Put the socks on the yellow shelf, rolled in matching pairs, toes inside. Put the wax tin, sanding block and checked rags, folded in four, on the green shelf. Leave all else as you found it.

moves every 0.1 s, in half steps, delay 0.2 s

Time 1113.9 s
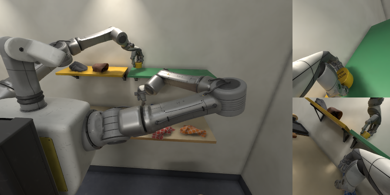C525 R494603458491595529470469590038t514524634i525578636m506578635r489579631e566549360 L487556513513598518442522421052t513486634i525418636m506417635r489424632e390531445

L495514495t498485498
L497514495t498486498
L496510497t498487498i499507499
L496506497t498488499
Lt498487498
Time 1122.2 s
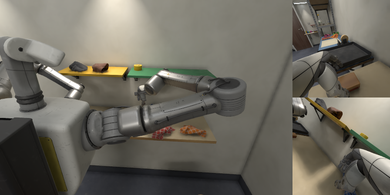C525 R494603459491595529470469590038t514524634i525578636m506578635r489579631e566549360 L365638481499590544599505491073t511494634i525405636m507404636r489404632e331538450

hold
hold
L500500500
hold
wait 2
L498506500
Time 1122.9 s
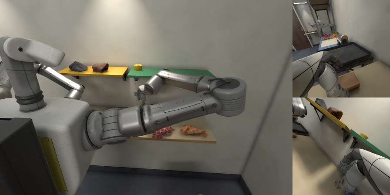C525 R494603459491595529470469590038t514524634i525578636m506578635r489579631e566549360 L365638481499590544599505491073t511494634i525405636m507404636r489404632e331538450

L500516500
L500524502
L499528504
L499530504
L500530502
L500524502
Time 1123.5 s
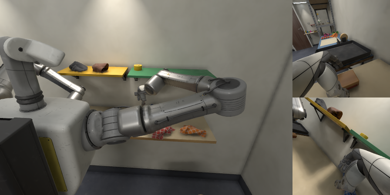C525 R494603459491595529470469590038t514524634i525578636m506578635r489579631e566549360 L366644482499590544599505491073t511494634i525405636m507404636r489404632e333543452

L498516502
L498508500
hold
hold
hold
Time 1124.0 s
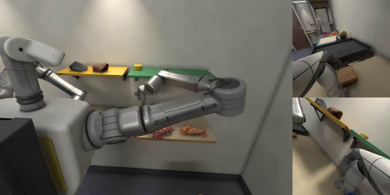C525 R494603458491595529470469590038t514524634i525578636m506578635r489579631e566549360 L366649482499590544599505491073t511494634i525405636m507404636r489404632e334547453

Lt500498500i500502500m500503500r500503500
Lt501495500i500505500m500507500r500506500
Lt501492500i500508500m500510500r500509500
Lt502490500i500510500m500511500r500511500
Lt502490500i500511500m500511500r500511500
Lt502490500i500505500m500505500r500505500
Lt500497500i500505500m500500499r500505500
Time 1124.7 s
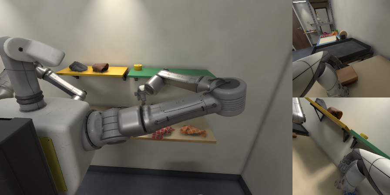C525 R494603458491595529470469590038t514524634i525578636m506578635r489579631e566549360 L366649482499590544599505491054t513485634i525414636m506415636r489415632e334546453

Lt500495499i499504499m500502499r500505499
Lt501481496i499513497m500508498
Lt503467491i498519495m500511498r500505499
Lt503463489i499520495m500510497r500505499
Lt503464489m500511497
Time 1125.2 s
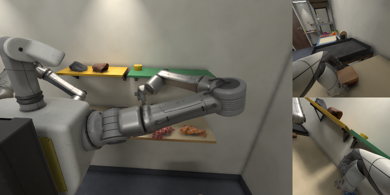C525 R494603459491595529470469590038t514524634i525578636m506578635r489579631e566549360 L366649482499590544599505491045t513482634i525420635m507420635r489421631e334546453

Lt503467491
Lt502470492i498517496m499510498r500504499
Lt502474494i498515497m499508498
L498494498t502475494i499514497
L499488494t502475494r500503499
L500480492500502500500t502475494
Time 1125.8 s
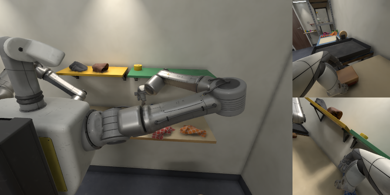C525 R494603458491595529470469590038t514524634i525578636m506578635r489579631e566549360 L366649482499590544599505491044t513481634i525420635m506420635r489421631e334546453

L502472490500504500500t502473494i499515497
L502468488t502471493i498516497m500509498
L505464487500504500500t502470493i498517497
L508464483500506500500t502470493
L513462478500508500500t502471493
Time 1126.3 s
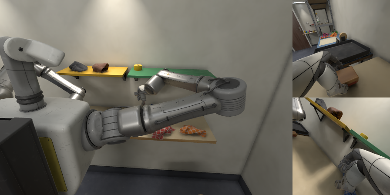C525 R494603458491595529470469590038t514524634i525578636m506578635r489579631e566549360 L367643480500590544599505489044t513481634i525420635m506420635r489420631e333541451

L520460474500512500500t502472493i499516496
L528458465500516500500t501473494
L538454457500520500500t501474494i499515497r500503500e523460488
L545452452500524500500t501474494i499514497m500508498
L551450452500528500500t501474494
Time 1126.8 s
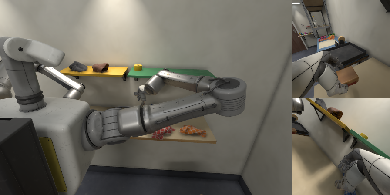C525 R494603459491595529470469590038t514524634i525578636m506578635r489579631e566549360 L373632473505590543597505478044t513481634i525421636m507421635r489420631e335532448

L553450452500530500500t501474494
L555448454500528500500t501473494r500504499
L553448462500528498500t501473494
L551446470500528498500t501473494
L548446475500526500500t501474494
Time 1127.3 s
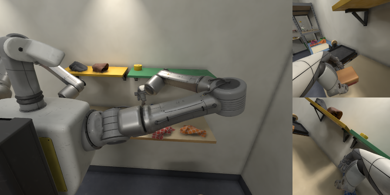C525 R494603458491595529470469590038t514524634i525578636m506578635r489579631e566549360 L388619461516590541589506454044t513481634i525421636m507420635r489420631e343521444

L548444477498526500500t501474494r500503500e506456471
L547442479498526500500t501473494
L547438479500526498500t501473494
L547438481500526498500t501473494m499509498r500504499
L548436484500526498500t501473494
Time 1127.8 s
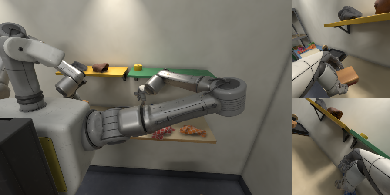C525 R494603458491595529470469590038t514524634i525578636m506578635r489579631e566549360 L402604455525590536575505434044t513481634i525421636m507420635r489420632e344509436

L550436484500526500500t501473494
L550436484500526500500t501473494
L552436486500528498500t501473494e489476473
L552438488500528498500t501473494
L552440488500526498500t501473494
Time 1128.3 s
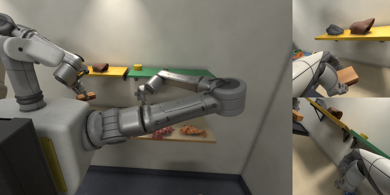C525 R494603458491595529470469590038t514524634i525578636m506578635r489579631e566549360 L416588451533590529557505418044t513481634i525421636m506421635r489421631e342502429

L553442491500524498500t501474494
L555444493500524498500t501474494
L556446497500524500500t501473494
L557446502500526500500t501473494
L560444508500526498500t501473494e508502502
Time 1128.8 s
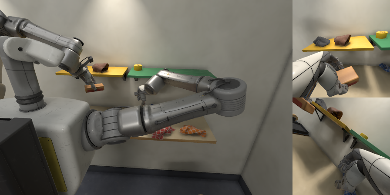C525 R494603458491595529470469590038t514524634i525578636m506578635r489579631e566549360 L430574449538590521539505408045t513481634i525421636m506421635r489421631e341499426

L562442517500526498500t501473494e511504506
L565444522500526498500t500474494e518510514
L566446526500526498500t500474494e523514519
L565452532500522498500t500473494e528516522
L562460534500520498500t500473494e534516524
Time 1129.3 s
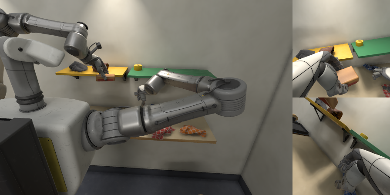C525 R494603458491595529470469590038t514524634i525578636m506578635r489579631e566549360 L449558452542590510513505401045t513481634i525421636m506421635r489421631e346500428

L558470533501516496500t500473494m500509497
L554482534501512496500t500473494
L551492537500508498500t500473494
L550500543500504498500t500473494
L549506549500502498500t500472494
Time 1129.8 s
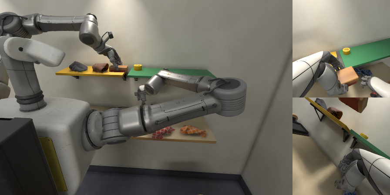C525 R494603458491595529470469590038t514524634i525578636m506578635r489579631e566549360 L465550462543590503498505400044t513482634i525421636m506421635r489421631e356504433

L550510555500502498500t500472494
L547512557502502498500t500472494
L545514559502502498500t500472493
L541512558500502498500t500472493
L535512555t500472493
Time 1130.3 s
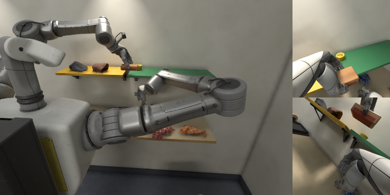C525 R494603459491595529470469590038t514524634i525578636m506578635r489579631e566549360 L479551476543590502494505400044t513482634i525421636m506421635r489421631e370512439

L529510545t500471493i499515497
L524510534502500498500t500471493
L514506519t500471493
L505500507t500472493
L498498500t500472493
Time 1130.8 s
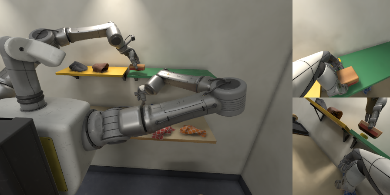C525 R494603459491595529470469590038t514524634i525578636m506578635r489579631e566549360 L488554489544590501493505400044t513481634i525421636m506421635r489421631e379519441

Lt500472493
Lt500472493
Lt500472494
Lt500472494
L496506497t500472493i499514497
L495512497t500473494
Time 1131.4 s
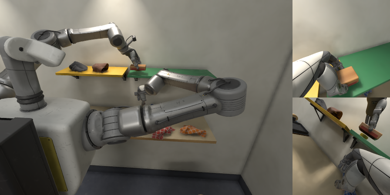C525 R494603458491595529470469590038t514524634i525578636m506578635r489579631e566549360 L488555489544590502493505400044t513481634i525421636m506421635r489421631e379519441

L494520499t500473494r500503500
L494522499t500473494
L496520497t500473493
L496514497t500473494r500504499
L497508495t500473494
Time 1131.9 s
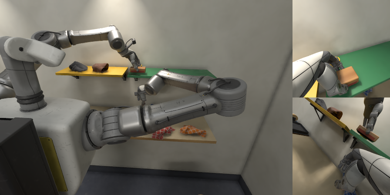C525 R494603459491595529470469590038t514524634i525578636m506578635r489579631e566549360 L488560489544590502493505400044t513482634i525421636m506421635r489421632e378520443

Lt500472493
Lt500471493
Lt500471493
Lt500471493
Lt500472493
L496496497t500472493
Lt500472493
Lt500472493
Lt500472493
Lt500472493
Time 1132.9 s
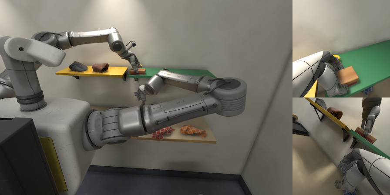C525 R494603458491595529470469590038t514524634i525578636m506578635r489579631e566549360 L488561489544590502493505400044t513482634i525421636m506421635r489421632e378521443

Lt500472493
Lt499486498i499507499m500505499r500502500
Lt500500501i500501500m500501500r500501500
Lt500501500i500499500m500499500r500499500
hold
Lt500499499i500498500m500498500r500498500
Lt500500499r500498500
Lt499504500i500495500m500495500r500495500
Lt499506500i500492500m500493500r500491500
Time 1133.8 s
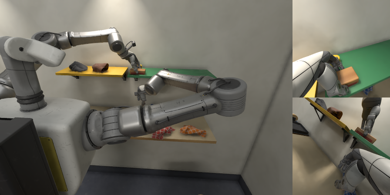C525 R494603458491595529470469590038t514524634i525578636m506578635r489579631e566549360 L488561489544590502493505400049t513484634i525419636m507419635r489419632e378521443

Lt499504500i500493500r500493500
Lt500501500m500496500
Lt500498500i500499500
hold
hold
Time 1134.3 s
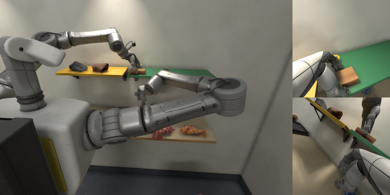C525 R494603458491595529470469590038t514524634i525578636m506578635r489579631e566549360 L488561489544590502493505400060t512488634i525411636m507411635r489411632e378521443

hold
L496484497
L495470497
L493460496500500502500
L489458494501500504500
L483458484503502507500
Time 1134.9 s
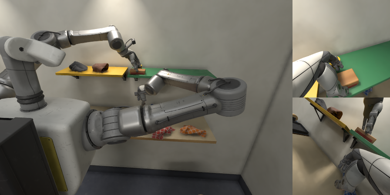C525 R494603458491595529470469590038t514524634i525578636m506578635r489579631e566549360 L487556489544590502493505400060t512487634i525411636m507411635r488411632e378519442

L473460472507504508500
L462460455508506510500
L456462446510506512500
L460466447510506510500
L468476457508506510500e478470477
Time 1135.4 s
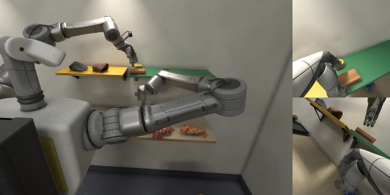C525 R494603458491595529470469590038t514524634i525578636m506578635r489579631e566549360 L480546481536593506489510401060t512487634i525411636m507411635r489411632e372511437

L483486476
L493494492502500502500
hold
hold
B499500500
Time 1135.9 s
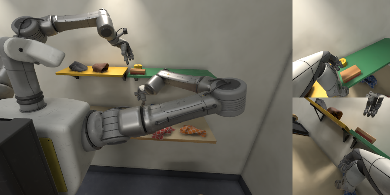C525 R494603459491595529470469590038t514524634i525578636m506578635r489579631e566549360 L476543476532594509486514402060t512487634i525411636m507411635r489411632e369506434

B490500500
B476500500
B461501501
B454501501
B456501500
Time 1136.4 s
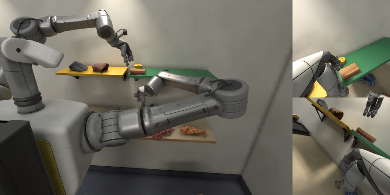C525 R494604453491595529470470591038t514524634i525578636m506578635r489579631e566549355 L476544471532594508486513402060t512487634i525411636m507411635r489411632e369506429

B468500500
B485500500
hold
hold
hold
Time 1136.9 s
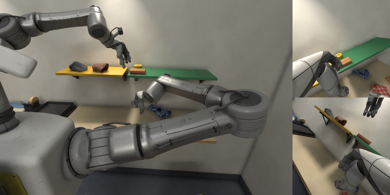C525 R492603436491595529470469590038t514524634i525578636m506578635r489579631e565550338 L474543453532594509487514402060t512487634i525411636m507411635r489411632e367506411

hold
hold
hold
hold
L497502504
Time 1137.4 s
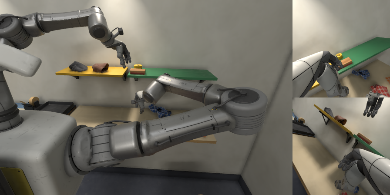C525 R492603435491595529470469590038t514524634i525578636m506578635r489579631e564549337 L474543452532594509486514402060t512487634i525411636m507411635r489411632e367506411

hold
hold
B496500500
B486500500
B474500500
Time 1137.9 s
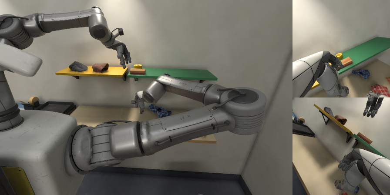C525 R492603436491595529470470590038t514524634i525578636m506578635r489579631e564549337 L474543453532594509487514402060t512487634i525411636m507411635r489411632e367506411

B469500500
B477501500
hold
hold
L499512524
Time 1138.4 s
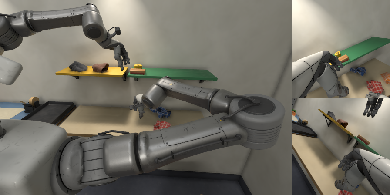C525 R491602422491595530470469590038t514524634i525578636m506578635r489579631e564549326 L473542438532594510486515402060t512487634i525411636m507411635r489411632e366506399

hold
hold
hold
hold
hold
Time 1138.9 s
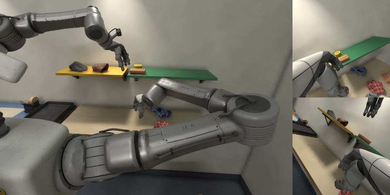C525 R491603424491595529470469590038t514524634i525578636m506578635r489579631e563549326 L473543441532594509486514402060t512487634i525411636m507411635r489411632e366506400

hold
hold
hold
R497504495e502510502 L495502493e504510501
R496518497e501524504 L496518497e504524503
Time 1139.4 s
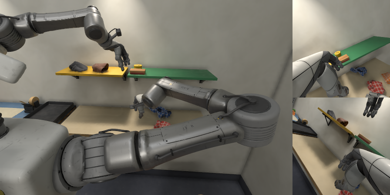C525 R491603425491595529470469590038t514524634i525578636m506578635r489579631e564549326 L473543442532594509487514402060t512487634i525411636m507411635r489411632e366506400

R498534500e501538504 L498534500e505538503
R498544500e501546504 L498546500e505546503
R498552498e501550504 L498552498e503550505
R496548497e501548504 L496548497e503548505
R496542497e501546504 L497542495e504546503
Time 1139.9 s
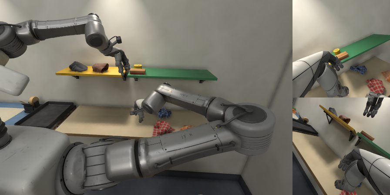C525 R491613425491595529470469590038t514524634i525578636m506578635r489579631e564558327 L473553442532594509487514402060t512487634i525411636m507411635r489411632e366515400

R498536498e502544502 L496536497e504544501
R498538498e502544502 L496538497e504544501
R498540498e502546502 L498540498e504546501
R496540499e502546502 L498540498e506546501
R498538500e502546502 L498538498e504546501
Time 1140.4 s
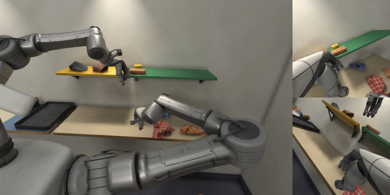C525 R491625425491595529470469590038t514524634i525578636m506578635r489579631e564569327 L473565442532594509487514402060t512487634i525411636m507411635r489411632e366526400

R498532498e500544500 L496532497e504544501
R498520498e500534500 L496520497e504536501
hold
hold
hold
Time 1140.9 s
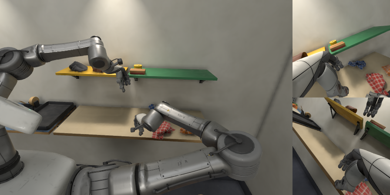C525 R491632425491595529470469590038t514524634i525578636m506578635r489579631e564578326 L473572442532594509487514402060t512487634i525411636m507411635r489411632e366535400

hold
hold
R502498500500504500500t500501500i500498500r500499500 L487504495t500497500i500502500m500503500r500503500
R504498503502508500500i500499500m500499500 L473506492502498498500t501495500i500505500m500505500r500505500
R505498505502512500500 L461508490503498496500
R509498506502514500500t500501500r500499500 L455510489505498495500t500496500i500502500m500501500
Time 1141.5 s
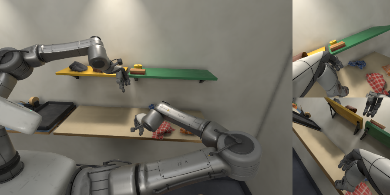C525 R492632425491595529472469591037t514524634i525577636m506578635r489578631e564578327 L472573442532594509487514402057t513486634i525412636m507413635r489412632e364535400

R513498507502516500500 L451514488505498495500t501488499i499506499m500503499
R512500509502518498500 L448514485505498497500t499500500i500502500m500501500
R512500511504520499500 L442514484505498497500i500501500
R514498511504522501500 L440516485505498495500i500498500
R516496510502522500500 L438518485503498495500
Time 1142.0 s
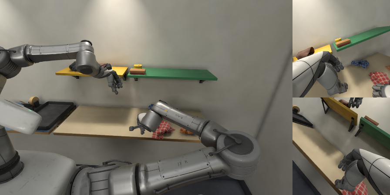C525 R495632428494595532484468593036t514525634i525576636m506577635r489577631e564579328 L461576440536592514489519402042t514476634i525419635m507417635r489416632e353533399

R516498510502524498500 L437520487503498495500i500499500
R516500512502524498500 L439522487503498495500e443504490
R516500512502522498500 L443522488501498494500e445506488
R516498510502522498500 L447522491501500494500e448512493
R515498507502522498500 L451524492501500494500
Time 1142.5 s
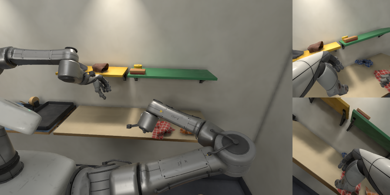C525 R500632432501594535505465594035t514525634i525576636m506577635r489577631e564584334 L444582436541589519493524403050t513482634i525416635m507417635r489416632e333534396

R514504509502524498500 L452528494500502492500
R518512510502524498500 L452532496498504489500
R520520510502526498500 L449538497497504487500
R521526508500528498500 L450542496499504485500
R521528508500528498500 L452544496499504484500
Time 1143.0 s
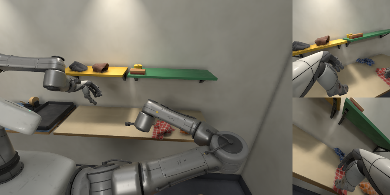C525 R505633434508593535523464590035t514525634i525576636m506577635r489577631e564588340 L433588435548586518493525403050t513482634i525416635m507417635r489416632e321539396

R521530508500526498500 L456544497497504483500
R519530508500524498500 L460542498497504485500
R515528507500522498500 L464538496499504487500e457536493
R511524504500518498500 L470530496500502490500e465528493
R510516502500514498500 L478522497500502492500e475524495
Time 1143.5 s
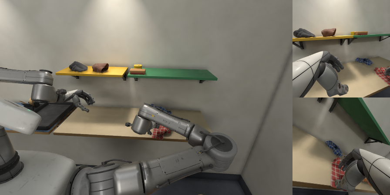C525 R512642437518593533545463581035t514525634i525576636m506577635r489577631e563599350 L421601434561578515493524403050t513482634i525416635m507417635r489416632e302552394

R506508501500508498500 L488512499
L494504499
L498498498
hold
hold
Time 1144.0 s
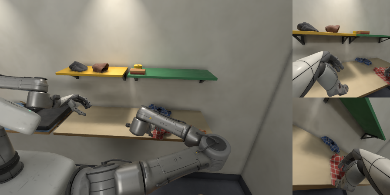C525 R514645438521593531552462577035t514525634i525576636m506577635r489577631e562602353 L417605434565575514493524403050t513482634i525416635m507417635r489416632e299555393

hold
R498504498500498500500t500501500i500498500r500499500
R498512498500494500500i500499500m500499500
R498518498502490498500
R499522496502488498500
R499524496502488498500
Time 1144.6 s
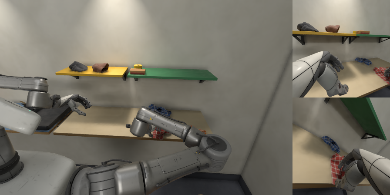C525 R514647438520593532549462578034t514526634i525575636m506576635r489576631e563602351 L417605434565575514493524403050t513482634i525416635m507417635r489416632e299555393

R498524498502488500500
R498518498502490500500
R499514496500494500500
R498506498500496500500
hold
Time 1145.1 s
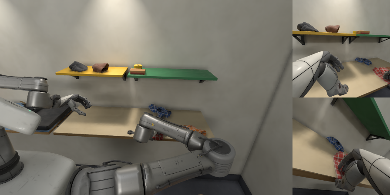C525 R514653438518592535541460582034t514526634i525575636m506576635r489576631e564602347 L417605434565575514493524403050t513482634i525416635m507417635r489416632e299555393

R498500498
hold
Re499496504
Ri500499499m501499500e496478509
Re493460515
R498498500m501499501e490454516
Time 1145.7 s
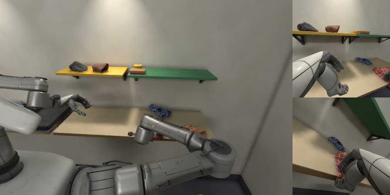C525 R514654438517592536540460583034t514526634i525576636m506576635r489576631e564601347 L417605434565575514493524403050t513482634i525416635m507417635r489416632e299555393

R498498500500500500500e490456516
Rm500499501e491458514
Ri500500501e491460514
Re488462516
Re489462514
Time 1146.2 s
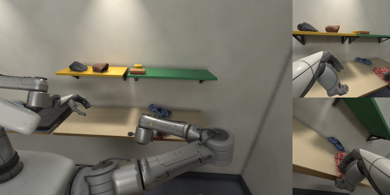C525 R514654438518592536540460582033t514526634i525575635m507575636r489576631e562588350 L417605434565575514493524403050t513482634i525416635m507417635r489416632e299554393

Re486464516
Rm499499500e486464516
Re484462519
Re481462521
Re482460519
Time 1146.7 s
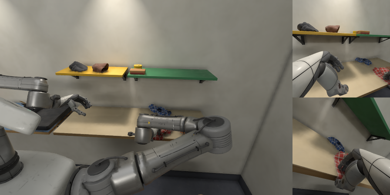C525 R514654438518592536540460582033t514526634i525575636m507575636r489576631e559578354 L417605434565575514493524403050t513482634i525416635m507417635r489416632e299555393

Re479460520
Rm500500499e475458523
Re472454527
Re467452530
R498500498e462448533
